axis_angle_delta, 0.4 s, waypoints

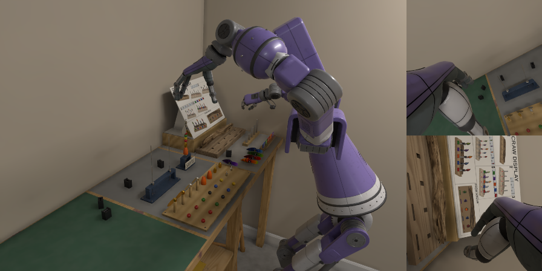R 423 -539 192, 34 -62 -71, 92 38 12, 11, tips 15 28 125, 15 65 125, 6 43 75, -10 40 66. L 433 299 463, 0 0 -100, -100 0 0, 96, tips 15 12 123, 21 -106 124, 4 -106 125, -13 -107 122. Base. Camera 118 1155 711, 30 -88 -38, -94 -33 3

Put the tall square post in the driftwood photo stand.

right position: -5.7 0.2 -0.3; rotation: 0.63 0.25 -0.74 30.3; gripper: 1.1; thumb: 0.0 0.0 0.0; index: 0.0 0.0 0.0; middle: 0.0 0.0 0.0; ring: 0.0 0.0 0.0
left position: 0.0 0.0 0.0
base: 0.0 0.0 0.0
